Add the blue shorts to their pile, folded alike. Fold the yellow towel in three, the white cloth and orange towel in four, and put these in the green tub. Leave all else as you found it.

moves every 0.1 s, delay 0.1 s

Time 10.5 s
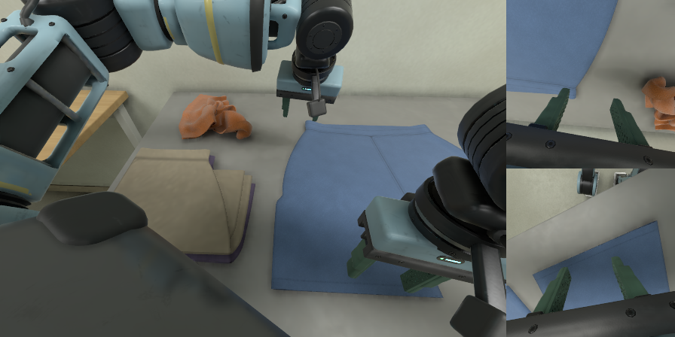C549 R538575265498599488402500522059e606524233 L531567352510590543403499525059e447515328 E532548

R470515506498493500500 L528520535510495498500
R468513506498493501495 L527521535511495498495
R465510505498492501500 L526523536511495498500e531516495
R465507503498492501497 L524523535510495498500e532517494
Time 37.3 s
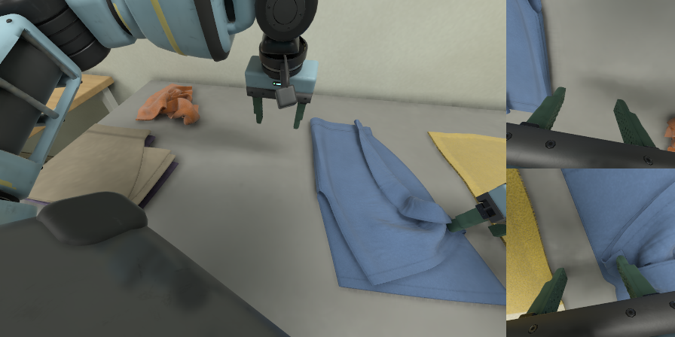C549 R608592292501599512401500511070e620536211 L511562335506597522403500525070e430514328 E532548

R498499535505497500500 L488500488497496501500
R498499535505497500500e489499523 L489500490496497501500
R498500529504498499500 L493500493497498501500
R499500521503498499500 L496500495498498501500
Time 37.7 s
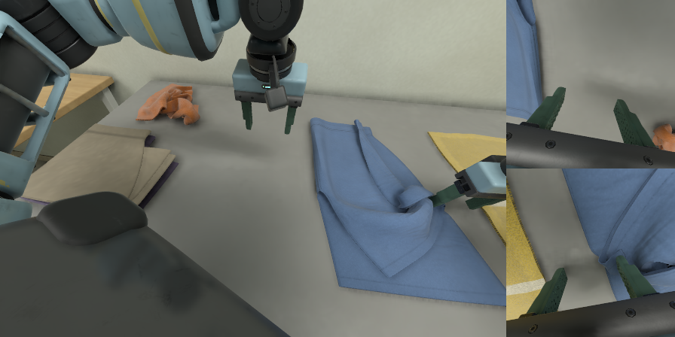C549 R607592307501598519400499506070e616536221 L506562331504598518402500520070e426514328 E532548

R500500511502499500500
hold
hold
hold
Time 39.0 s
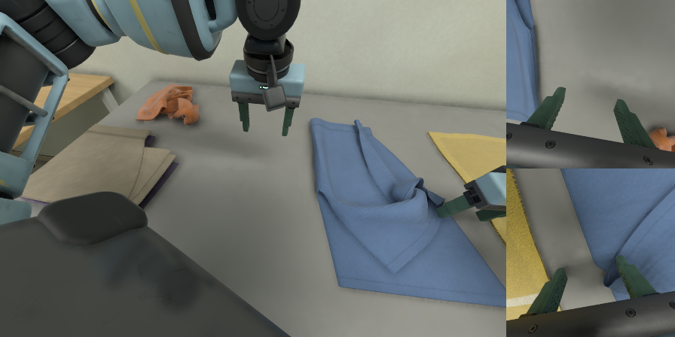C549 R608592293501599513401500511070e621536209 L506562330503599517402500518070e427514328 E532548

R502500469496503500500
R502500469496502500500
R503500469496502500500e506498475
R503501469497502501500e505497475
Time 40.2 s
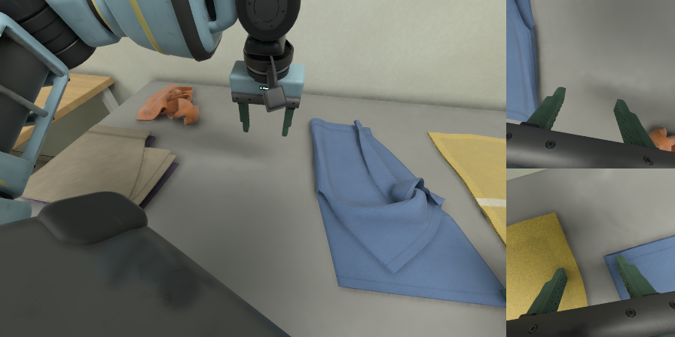C549 R611593257500600500402500518070e625536181 L506562330503599517402500518070e427514328 E532548

hold
hold
R499494503 L510500506502501499500
R499486506500500500496 L522501513505502498495
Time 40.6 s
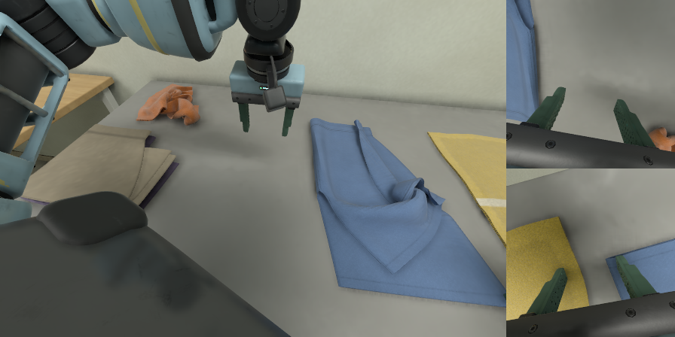C549 R611591258500600500402500518068e626536182 L509562332504598519402500519069e428514328 E532548

R499479510501499500500 L533502519508504498500
R498476513501498500500 L540503523510505498496
R497476517501498500500e499488516 L544504525510505497500
R496479519501498500495e498488518 L545505526511504497496e536499497
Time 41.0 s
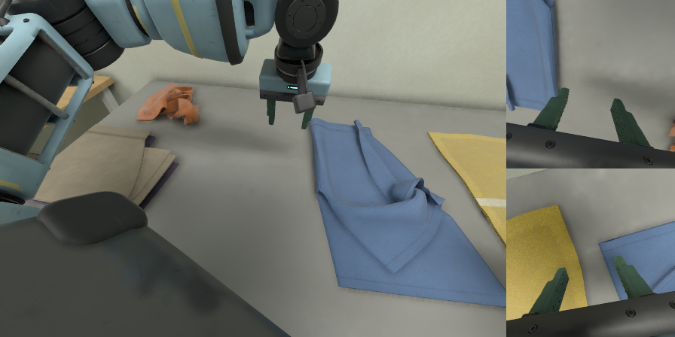C549 R610581264500600502401500516061e625532187 L526563341509594532403501526056e441515329 E532548

R495483521e497490520 L544506526511504497500
R495488522502498500500 L544505526511505497497
R495493523502498499500 L544507526510504497500
R495498524503497499497 L544508526510504497500
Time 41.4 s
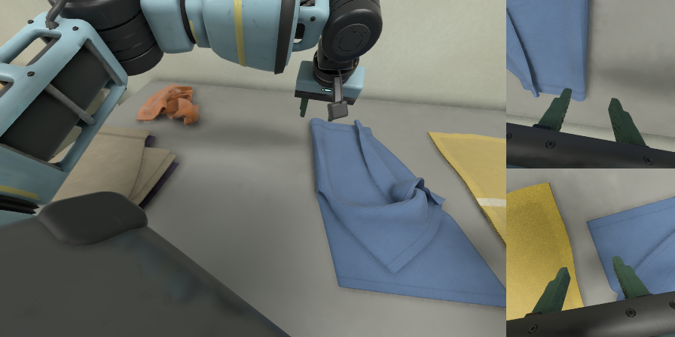C549 R608577272500600504401500513061e624529195 L542566351514589543405500531053e456516327 E532548

R494500527503496500500 L543510525509503496500
R493500530503496500500 L543512525508503496495e535512490
R492500533504496500500 L543514526508502497500e538514486
R492500535504496500500 L542515526508502497500e541517484
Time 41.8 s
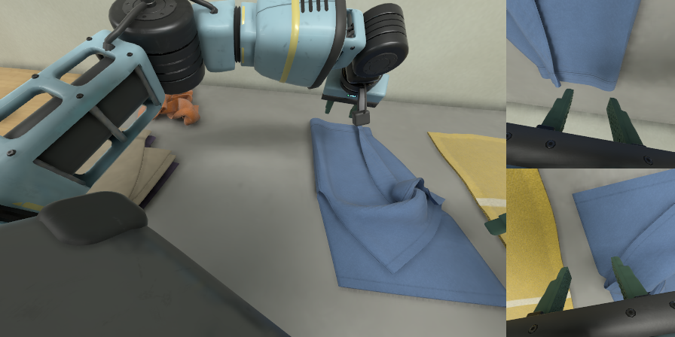C549 R604577287500600509400499507058e621529206 L563571363520582554406500535048e473522322 E532548

R492500535503497500500 L540517524508502497500
R491499536504497499500 L539516523508502497497
R492501530503497500500 L532517519506502497500
R494500523502497500500 L524511514504502498500
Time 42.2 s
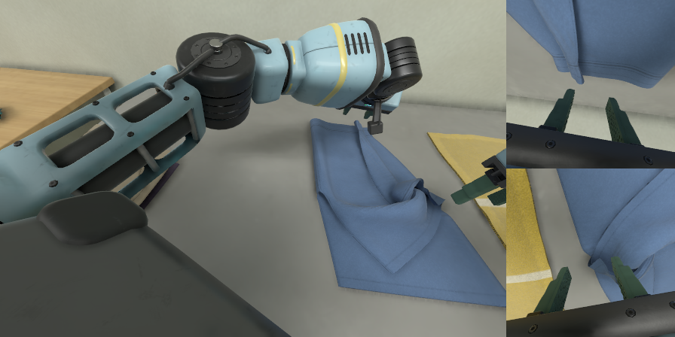C549 R601577301500599513400499502058e617529217 L578579371525576560408500538045e490532313 E532548

R496499513 L513506509503501499500
R498500505
hold
R500500500
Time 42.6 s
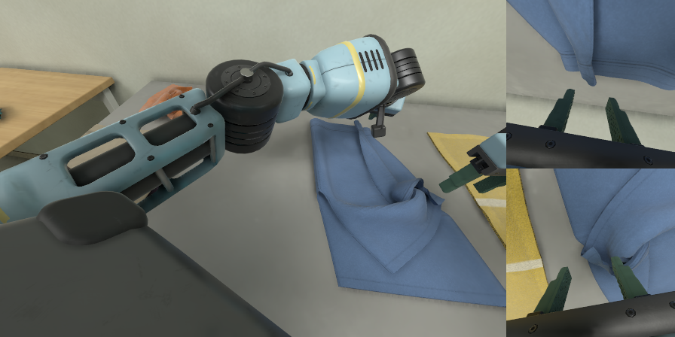C549 R601577303500599513400500501058e615530220 L580580373525575562408500539045e495536309 E532548

E499500
E486500
E458500
E425501
E399501
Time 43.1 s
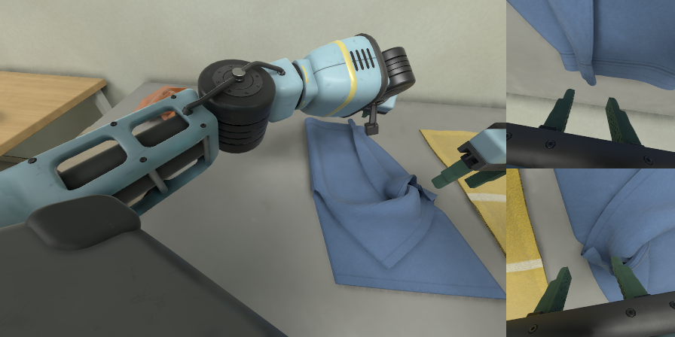C549 R593577312499599513400500492058e616530231 L566580380520574564405500530045e487535308 E527548

E390501
E402501
E432501
hold
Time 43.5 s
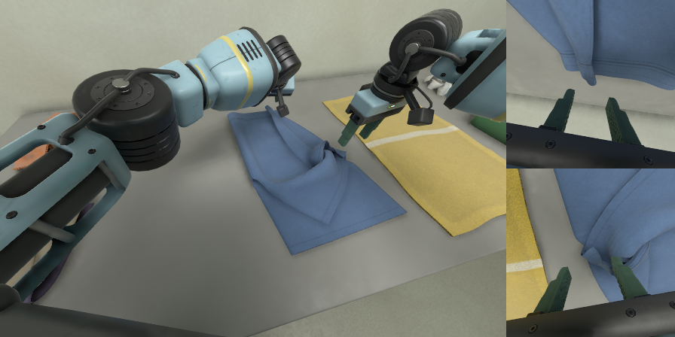C549 R549577345493599512413500450058e604529281 L496579395491574566401500487045e455535296 E502549

hold
hold
hold
hold
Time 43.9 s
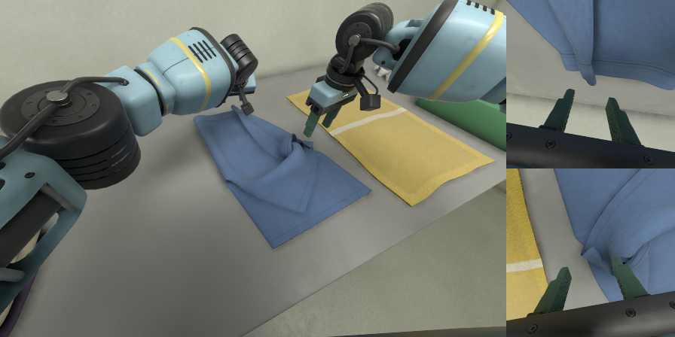C549 R539577349492599511418500443058e599529290 L482579394485575565402500478045e449535292 E497549

hold
R501504501500498500495 L501505501
R502508502499496499490 L502509502
R502513502499494499500 L503514504
R502516502499492499500 L502515505
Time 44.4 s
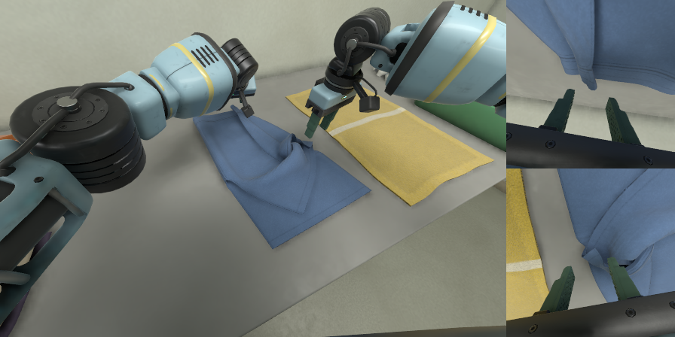C549 R540581350492599509422500438048e599531290 L483584395485575565402500478045e453538292 E497549

R502517502499494499500 L502516503
R501517501499496499500 L501513502
R500518501 L500511501
R500517501500499500497 L500509502
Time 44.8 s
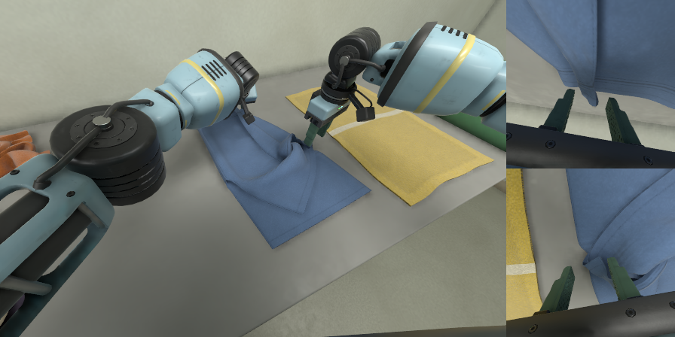C549 R541589350493599508425500434048e598535291 L483589396485575565402500478045e457542291 E497549

R500514500500500500497 L501507501
R500509500 L501504500
R500505500 L499501500
hold
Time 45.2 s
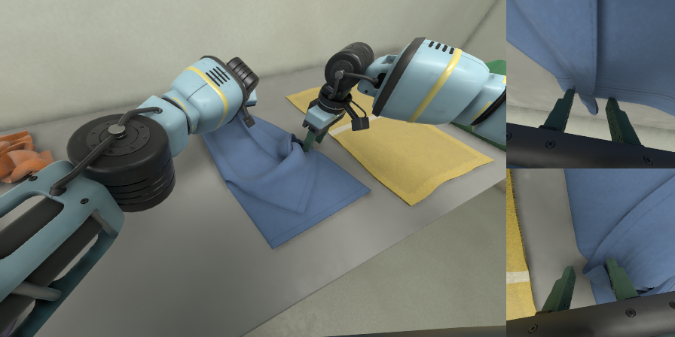C549 R541592350493599508425500434045e598537291 L484591396485575565402500478045e460544290 E497549

hold
hold
R498500499500500500490 L500500501500500500490
R496500498500500500478 L500500501500500500490e498500500
R496500497e499497501 L500500500500500500490e494499502
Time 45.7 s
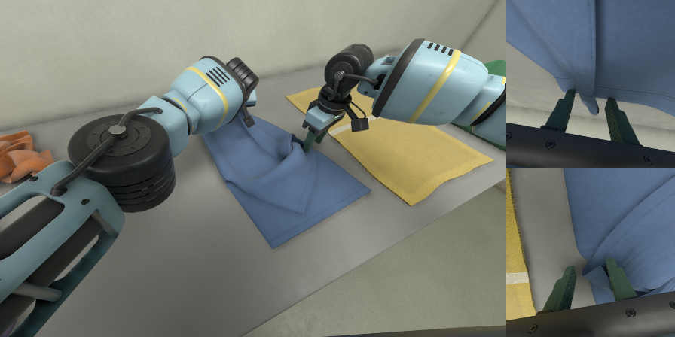C549 R540592350493599508425500434029e598537291 L484590396485575565402500478035e460544290 E497549

R497499497 L498500501500500500490e496500500
R497498499 L500499500500500500495e501501499
L501501500500500500500e501502499
Le500502499
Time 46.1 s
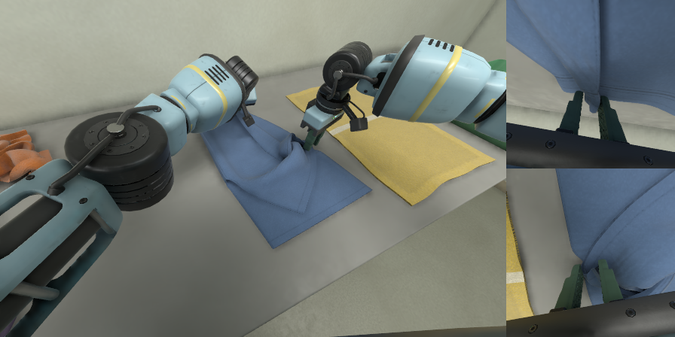C549 R539591349493599508425500434023e598535291 L484590396485574565402500478023e460544290 E497549

hold
R501499500500500500489 L499500500500500500489
R500500499
R498500498500500500492 L500500500500500500494
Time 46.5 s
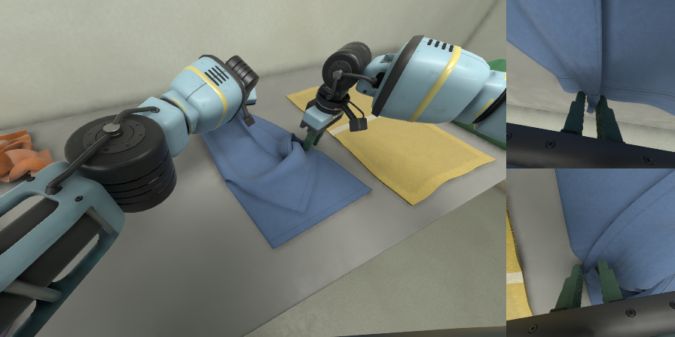C549 R539591349493599508425500434012e598535291 L483590396485574565402500478012e459544290 E497549

R496500497500500500494 L500500500500500500494
R495500497
Le504503498
hold
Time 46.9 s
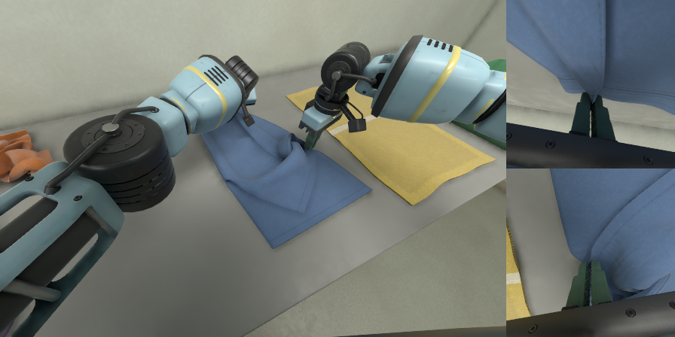C549 R537591348493599508425500434005e598535291 L483589396485574565402500479005e460544290 E497549

R500501500
hold
hold
R501491495499502500500 L500495500
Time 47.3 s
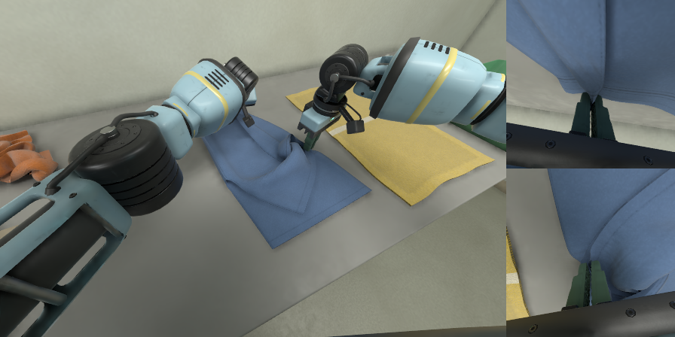C549 R537592348493599508425500434005e598535291 L483590396485574565402500478005e460545290 E497549

R501482490498503499500 L499489500
R501473485498505498500 L498483499
R500468481497506498500 L498480498
R499465479497507498500 L497479498
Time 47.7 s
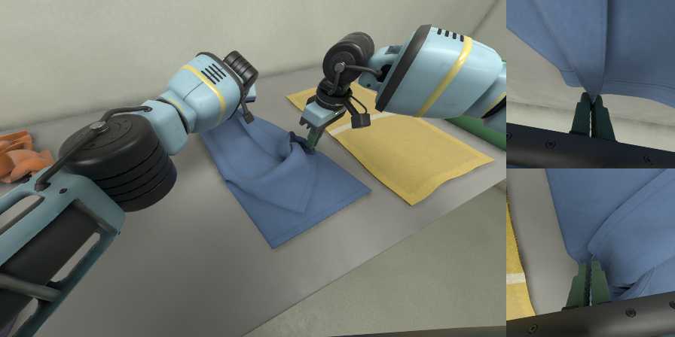C549 R538583343495600506421500438005e599530290 L483585396485574565402500478004e456543291 E497549

R498467477496506497500 L497481498
R497470476495505497500 L496483498
R495471475495504497500 L495484498500499500500
R492472472494503496500 L495486497e489490502
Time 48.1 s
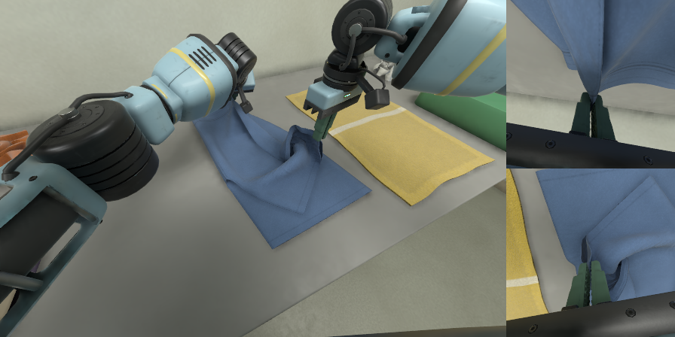C549 R536568332500600499416500446005e599523289 L481576395485574565402500478004e451539292 E497549

R491473470494503496500e492481499 L495487497500499500500
R489473470494503497500e493482498 L493487497
R488474470494503497500e490482499 L493487496500499500500
R486475469493503496500 L492487496
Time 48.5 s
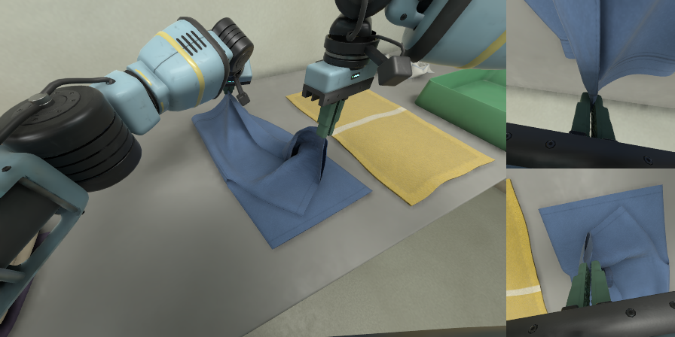C549 R532556319505599491414499449005e596516288 L479571394484574565403500476004e445535293 E497549

R485475470494504496500 L492488496500499500500
R484477471494503497500 L491489496
R483478473494503497500 L491488496500499500500
R482477474494503497500 L491487496
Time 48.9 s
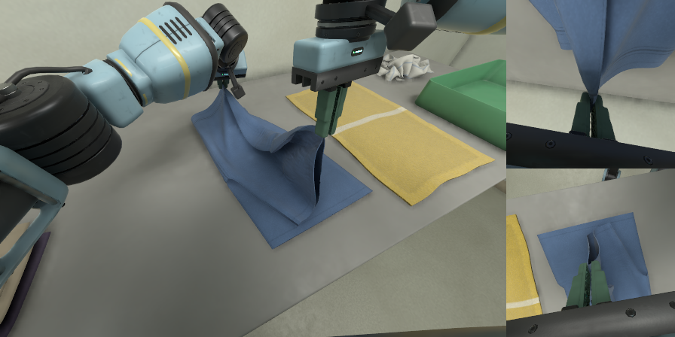C549 R526547308509598483412500453005e589509289 L475566392483574565403500475004e440533293 E497549

R480477474494502497500 L489487495
R478479474494502497500e478484499 L488488494
R476480474494502497500e476483498 L487489494
R475480475494502497500 L486488493
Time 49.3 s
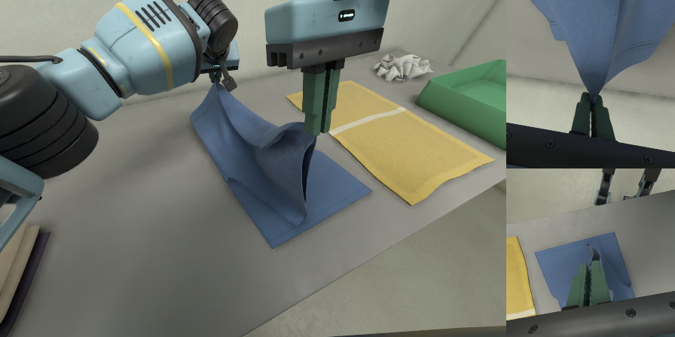C549 R515536296513595473410500457005e580503288 L470560390483574565403500475004e432531293 E497549

R475481476494502498500 L486488493
R479485481495501498500 L488491495
R485490487496501499500 L492495497
R492495493 L496497498
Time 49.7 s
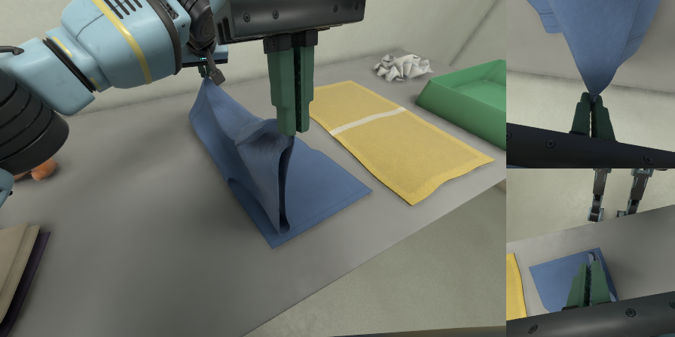C549 R507530288516593467409500458005e570499288 L465557388483574565403500475004e426529292 E497549

hold
L501500500
hold
hold
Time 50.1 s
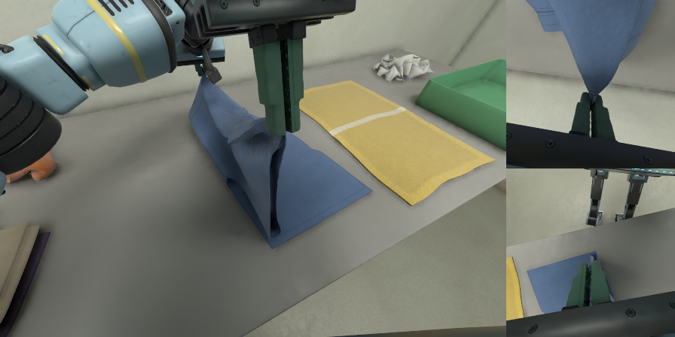C549 R506529287515593466409500459005e570499288 L465556387483574565403500475004e426529292 E497549

hold
hold
hold
hold
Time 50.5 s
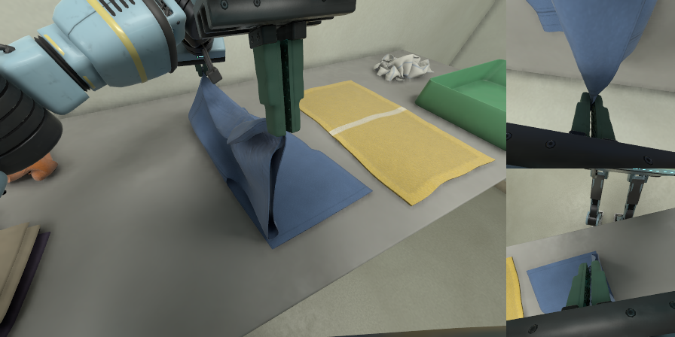C549 R506529287515593466409499459005e570499288 L465556387483574565403500475004e426529292 E497549

hold
hold
hold
hold
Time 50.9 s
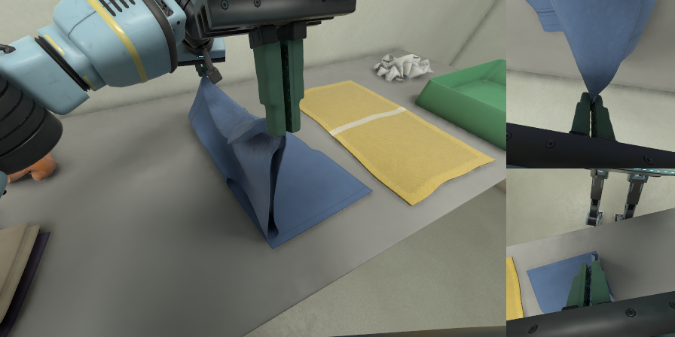C549 R506529287515593466409499459005e570499288 L465556387483574565403500475004e426529292 E497549

hold
hold
R504501500500500503500 L502501501500501501500
R509503501499500507500 L504502503500501502500
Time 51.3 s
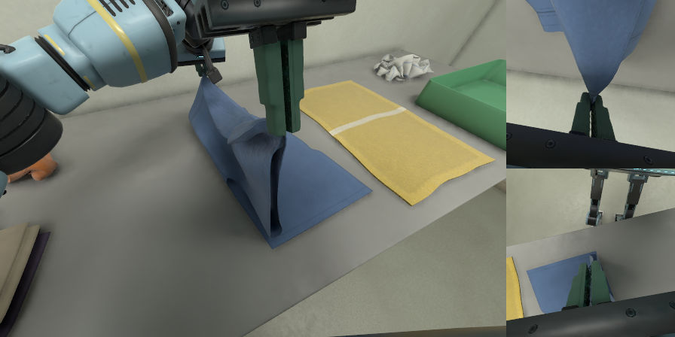C549 R506529287515593466409499459005e571499288 L465556387483574565403500475004e426529292 E497549

R515506502498501512500e533511500 L507503504500502504500
R518509502498501515500e542515498 L508503505499503506500
R519511502498501516500 L508504505499503506500
R519512503498501516500 L508505505500503506500
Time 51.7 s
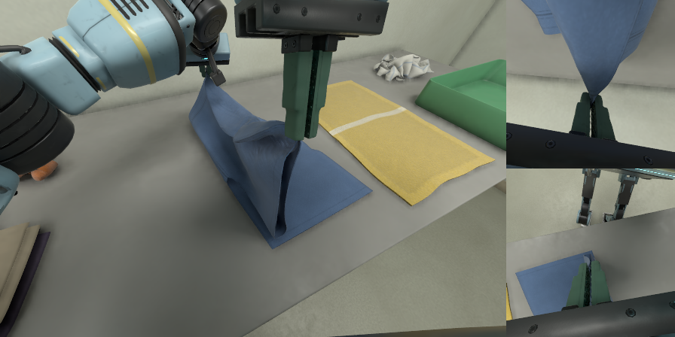C549 R512533287497593464410482460005e587506288 L468558389480574565403493479004e432529293 E497549

R519513504498501516500 L507506505500503505500
R519513505498501515500 L508506505500503505500
R520515506498502514500 L508506504500503505500
R520517506498502514500 L508507504501504505500
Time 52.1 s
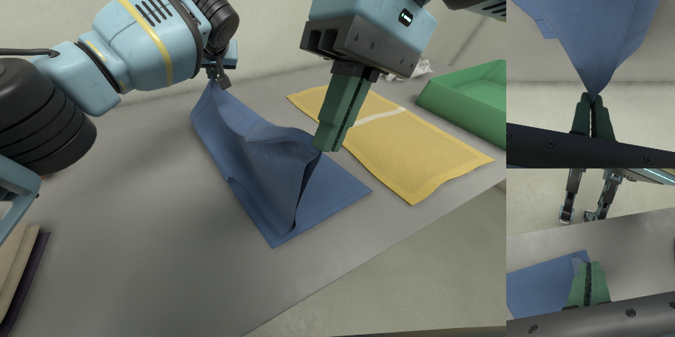C549 R520538289475589462416460462005e604518284 L471560391478572566403485483004e438530293 E497549

R520519507498502513500e534526484 L507508504501504505500
R520520508498502513500e533524481 L508508503501504505500
R521521508497502513500 L507508503501504505500
R521522508498502512500 L506508504501504504500
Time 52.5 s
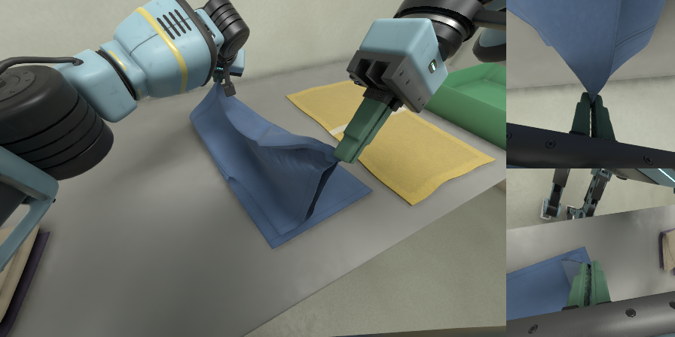C549 R529547292457581460425443466005e618529277 L475564392476570568403478488004e442532293 E497549

R517519506498502509500 L505509503500503503500
R512513505499502507500 L504505502500502502500
R505506502
hold
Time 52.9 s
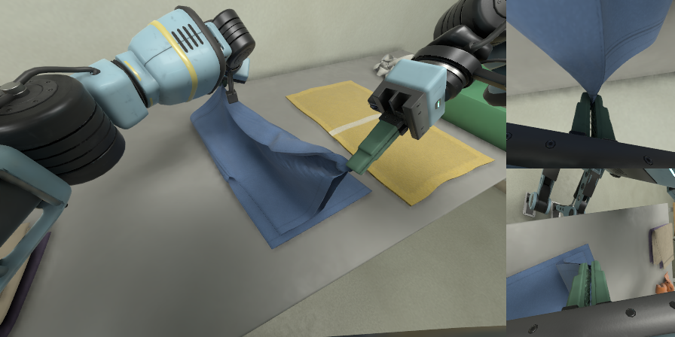C549 R536554295445574460432433470004e624536271 L476567393476568569404474492004e444534293 E497549

R500500500
hold
hold
hold
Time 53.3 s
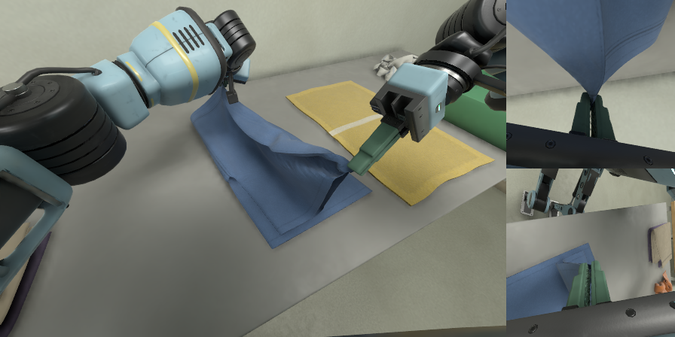C549 R536554295445574460432433469004e624535271 L477567393476568569404475492004e444534293 E497549

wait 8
R504504502 L502503501500501501500
R509509505501500501500 L504506502501502501500
R514514507501501501500 L507509503501503500500
R517517509501502501500 L507510504501503500500
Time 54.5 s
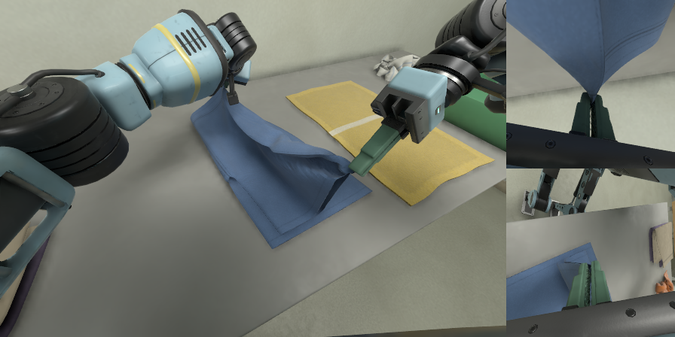C549 R539558297445574461433433469004e626537269 L478569394478568570404474494004e445535293 E497549

R518519509502502501500 L508511504501503500500
R519519509 L507511504501503500500
R519520509502501500500 L508511504502503500500
R517520509502501500500e508503489 L508512504502503500500
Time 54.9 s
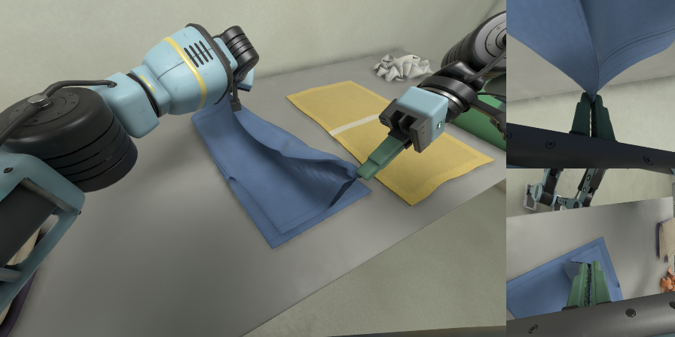C549 R546565300443574464433433469005e629541265 L481573395480567572403474498004e447538293 E497549

R517520509501502500500 L508513504501503500500
R517520510501502501500 L507512504501504500500
R517521509502502501500 L507513504501504500500
R516520509 L506514504501503500500
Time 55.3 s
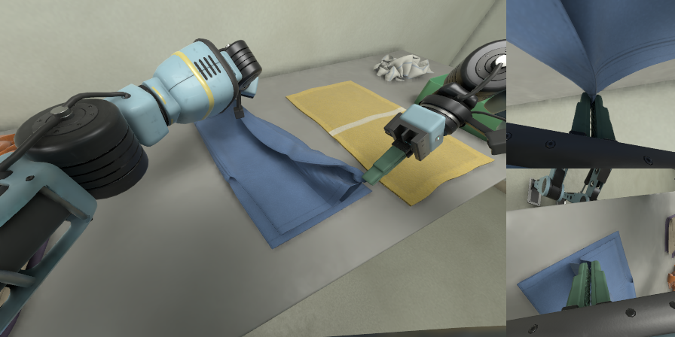C549 R553574304441574467433433470005e632543261 L484578397484566574403474502004e449542292 E497549

R516520509502501500500 L507514503501503500500
R516522509502502501500 L507514503500503500500
R516522509 L507514503500503500500
R515521509501501500500 L507514503501503500500
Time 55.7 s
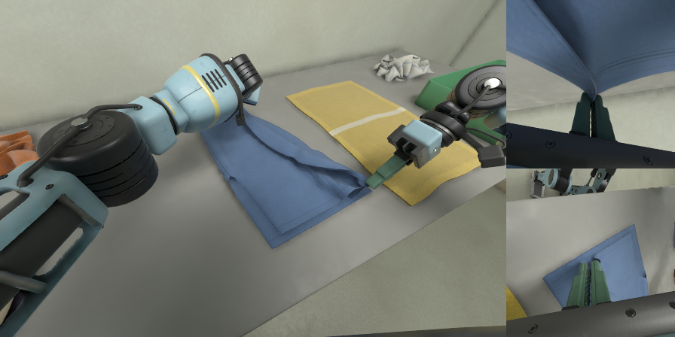C549 R561584308440574470433433469005e634546258 L488585398488565575404474507004e454545292 E497549

R511516507501501500500 L505512503
R508511505501501500500e501511497 L503509502500502500500
R505506502501501500500e501511497
Re500506499
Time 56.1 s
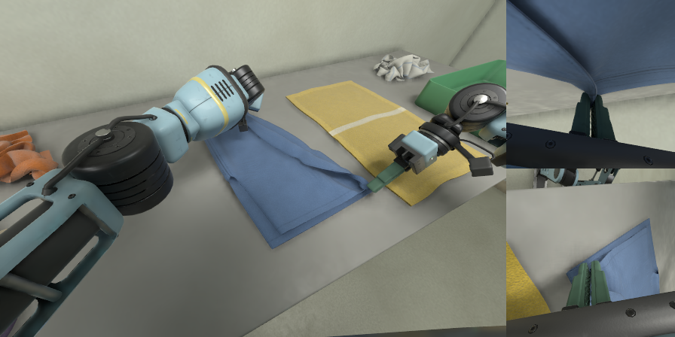C549 R565589310439574472432433469005e634549257 L489588399490565575404474509004e456547291 E497549

hold
hold
hold
hold
R500500500500500500517 L500500500500500500521
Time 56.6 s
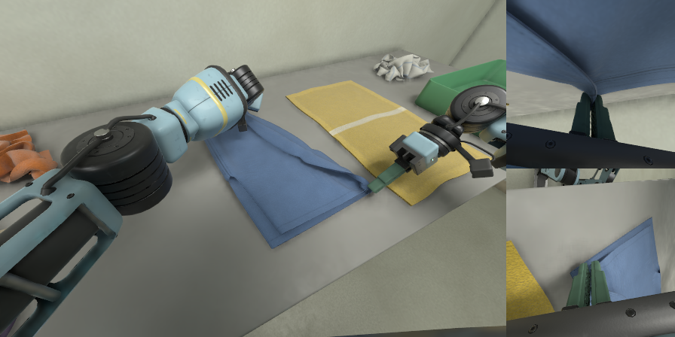C549 R565589310439574472432433469005e634550257 L489588399490565575404474510004e456547291 E497549

hold
hold
hold
R500500500500500500505 L500500500500500500507
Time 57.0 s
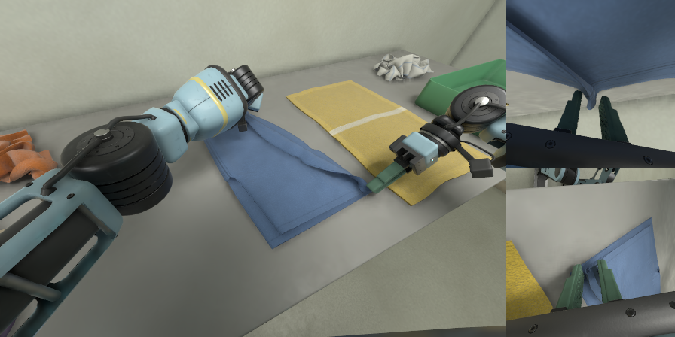C549 R565589310439574472432433469022e634550257 L489588399490565575404474510025e456547291 E497549

R506496503e499504501 L502495499
R516492507500500500504e498513500 L506488498500500500506
R519488509501500498500e497512502 L506479494498498499500
R516486509503500494504 L502473487495495496505e488479503
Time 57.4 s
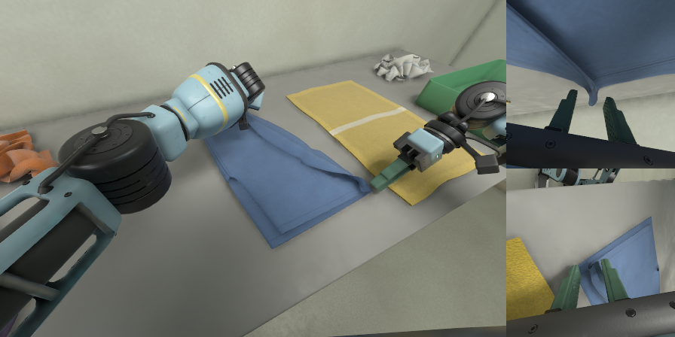C549 R570586313440575473432434469031e633553257 L491584398490566575404475509038e456544291 E497549

R509484509504500491500 L492468479493493494500
R504484510505500489505 L482466471491491493506
R501487512505500488500 L477470466490491492500
R499488512506500488500 L475474463489491492500
